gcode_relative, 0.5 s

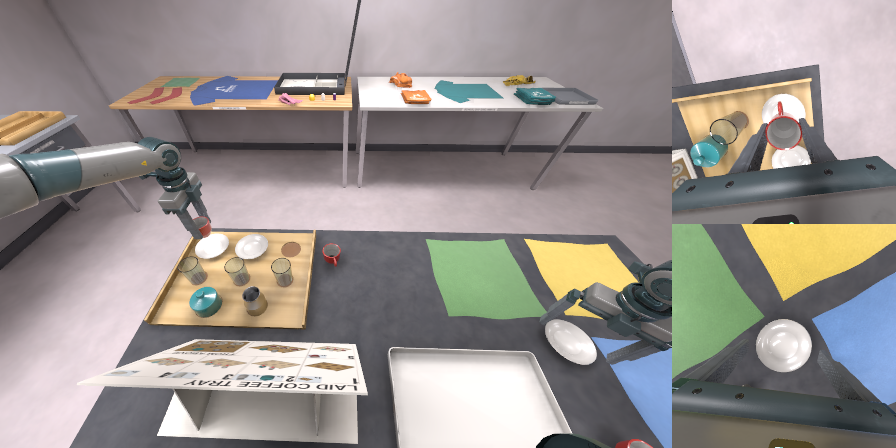R 338 -617 43, 0 0 -100, -70 -71 0, 128. L 701 386 114, 0 0 -100, 100 -8 0, 56. Base. Camera 145 -15 680, 69 -3 -72, -5 -100 -1

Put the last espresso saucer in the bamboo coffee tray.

T1 G91 G1 X0.5 Y-0.2 Z-15.7
T2 G91 G1 X0.0 Y0.0 Z0.0 A0.0 B0.0 C0.0 S51.4
